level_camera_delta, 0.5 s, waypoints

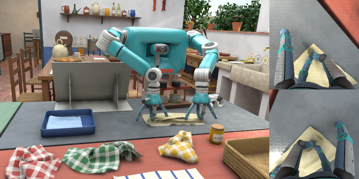R 105 429 1044, 2 100 -9, -17 9 98, 0, tips 0 -5 121, 75 0 122, 0 8 122, -75 0 122. L 347 425 1068, 3 98 -18, 17 -18 -97, 0, tips 0 -1 123, 83 0 119, 0 -9 125, -76 0 122. Base. Camera 452, 1 26 96, 100 -4 0

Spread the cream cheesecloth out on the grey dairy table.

R499500492t500525479i500500500m500464466 L505498487497500500500t500471474i502500498m500543456r500500500
